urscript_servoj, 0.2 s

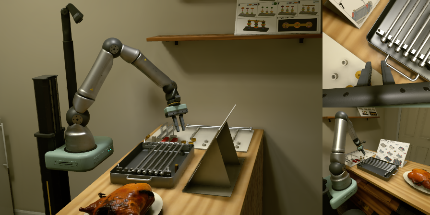R joints -27 25 8 109 -40 47 113, 510 196 113, 31 -29 -90, -77 -63 -6, 20. Torso joints 497. Base. Camera 1052 -1711 690, -31 92 -23, 95 31 -4
servoj([-0.4646, 0.4340, 0.1395, 1.9060, -0.6908, 0.8261, 1.9673])
rq_move(209)
set_torso([0.497])
set_base([0.000, 0.000, 0.0000])

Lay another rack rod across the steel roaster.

servoj([-0.4734, 0.5004, 0.2034, 1.8129, -0.7307, 0.8209, 1.9199])
